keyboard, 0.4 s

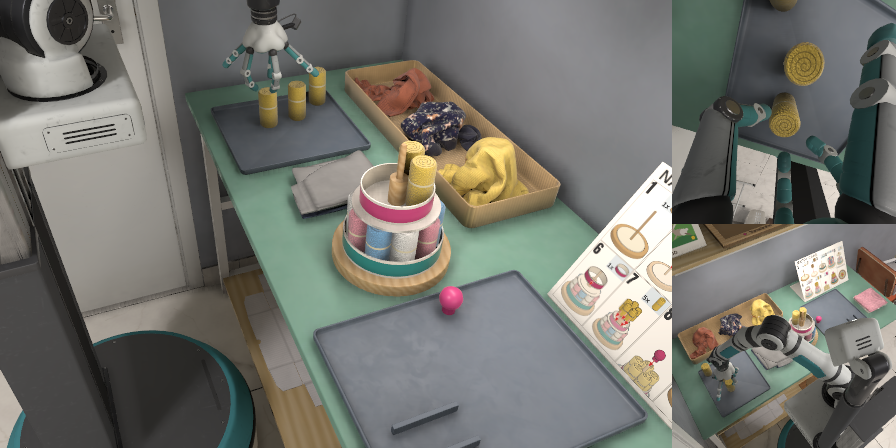R -147 666 1325, 0 100 0, -15 0 -99, 59, tips 0 -38 146, 113 -37 129, 22 31 146, -22 31 146, -113 -36 129. Base. Camera 1574, 2 65 76, 100 -3 0

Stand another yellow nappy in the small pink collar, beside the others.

> d1 f23 s1 x12 thumb 0 7 0 middle -4 -6 0 ring 3 -6 0
